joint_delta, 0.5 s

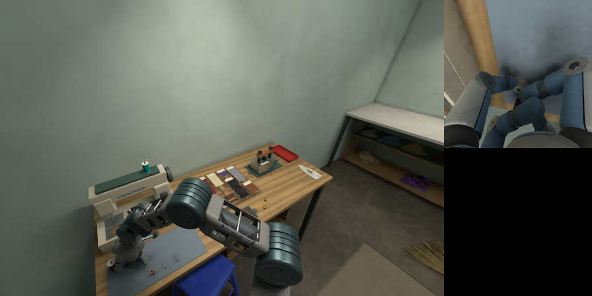R joints 46 -95 53 83 -1 22 -91, 534 304 25, 24 29 -93, -77 63 0, 12, tips 0 -16 157, 21 0 124, 0 16 157, 23 0 98. Torso joints 590. Base. Camera 20 123 804, 75 -38 -54, -45 -89 0

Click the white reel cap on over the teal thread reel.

R500502429513503560504496t500501499i500500501m500498500r500500500 B500500500
